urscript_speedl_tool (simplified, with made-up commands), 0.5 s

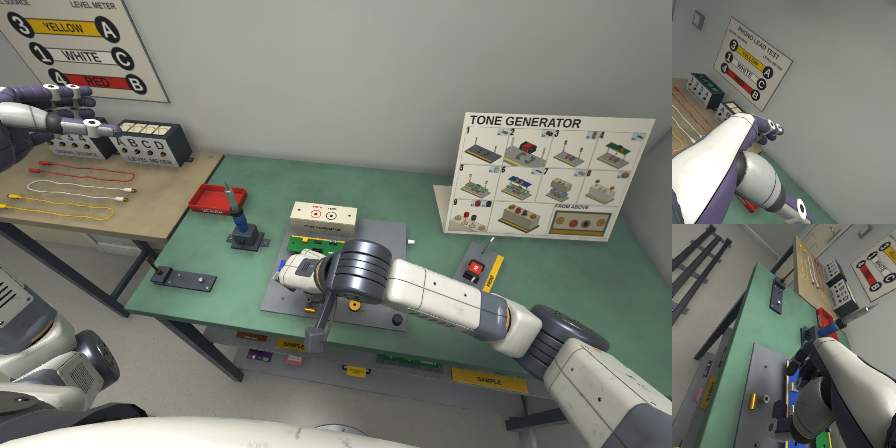R -63 517 254, 1 99 14, -89 -5 45, 21, tips 16 21 106, 17 70 107, 6 44 73, -10 40 65, -22 39 59. L -335 198 372, 67 33 67, 69 6 -72, 96, tips 15 12 123, 21 -106 124, 4 -106 125, -13 -107 122, -28 -104 102. Base. Camera 1446, 0 76 65, 100 0 0

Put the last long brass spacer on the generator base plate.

right: speedl(in_tool([0.002, -0.013, 0.051, -0.04, -0.36, -0.55]), a=5)
right: rq_move(205)
right: set_thumb([0.001, 0.005, 0.001])
right: set_index([0.001, 0.002, 0.002])
right: set_middle([0.000, 0.001, 0.002])
right: set_ring([0.000, 0.000, 0.000])
right: set_little([0.000, 0.000, 0.000])
left: speedl(in_tool([0.000, 0.000, 0.000, 0.00, 0.00, 0.00]), a=5)
left: rq_move(0)
left: set_thumb([0.000, 0.000, 0.000])
left: set_index([0.000, 0.000, 0.000])
left: set_middle([0.000, 0.000, 0.000])
left: set_ring([0.000, 0.000, 0.000])
left: set_little([0.000, 0.000, 0.000])
set_base([0.000, 0.000, 0.000])
